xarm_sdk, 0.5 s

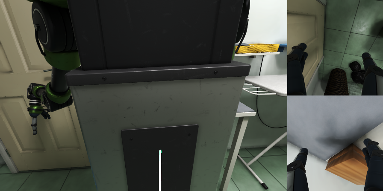R 467 -403 901, 37 1 -93, -62 75 -24, 126, tips 0 -75 145, 12 74 146, -12 74 146. L 447 677 703, 11 10 -99, -99 -3 -12, 126, tips 0 75 145, 12 -74 147, -12 -74 147. Base. Camera -350 34 1200, 92 -5 -39, -7 -100 -4
right.set_servo_cartesian([467.3, -402.9, 901.2, -165.6, 16.8, -136.4])
right.set_gripper_position(850)
right.move_thumb(0.0, -75.5, 145.4)
right.move_index(11.5, 73.9, 146.4)
right.move_middle(-11.5, 73.8, 146.5)
left.set_servo_cartesian([447.4, 676.8, 702.7, -173.2, 5.8, -87.4])
left.set_gripper_position(850)
left.move_thumb(0.0, 75.2, 145.4)
left.move_index(11.5, -74.1, 146.5)
left.move_middle(-11.5, -74.1, 146.5)
base.move(0.0, 0.0, 0.0)

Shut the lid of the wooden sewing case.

right.set_servo_cartesian([466.7, -428.6, 903.4, -167.2, 16.4, -140.4])
right.move_thumb(0.0, -75.4, 145.4)
right.move_index(11.5, 73.8, 146.5)
right.move_middle(-11.5, 73.7, 146.5)
left.set_servo_cartesian([447.5, 676.8, 702.7, -173.2, 5.7, -87.4])
base.move(0.1, 0.2, 0.0)
